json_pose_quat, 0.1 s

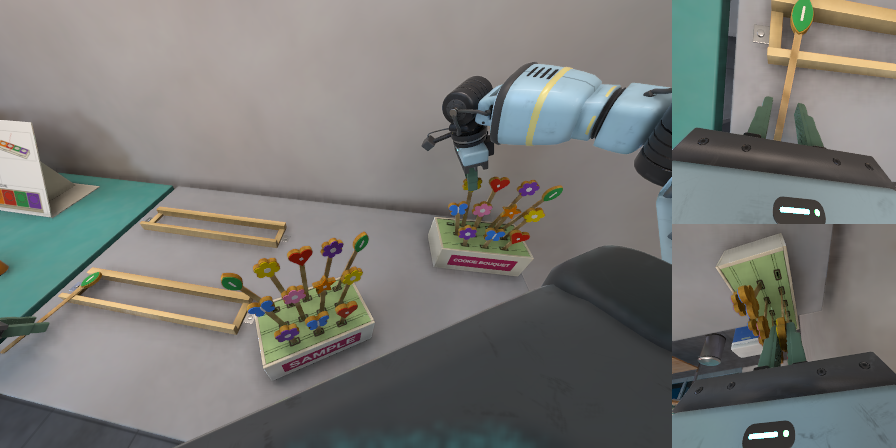R 456 -536 224, -17 -35 -92, 87 -49 2, 10. L 566 512 37, 41 -31 -86, -62 -78 -1, 32. Base. Head -21 43. Camera 98 -30 574, 68 -26 -69, -36 -93 0
{"right": {"position": [0.456, -0.536, 0.224], "rotation": [0.109, 0.847, 0.494, -0.164], "gripper": 0.010}, "left": {"position": [0.566, 0.512, 0.037], "rotation": [0.082, 0.910, -0.318, 0.255], "gripper": 0.032}, "base": [0.000, 0.000, 0.000], "head": [-0.371, 0.759]}

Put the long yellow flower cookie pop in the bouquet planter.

{"right": {"position": [0.455, -0.535, 0.224], "gripper": 0.034}, "left": {"rotation": [0.082, 0.911, -0.318, 0.251], "gripper": 0.009}}
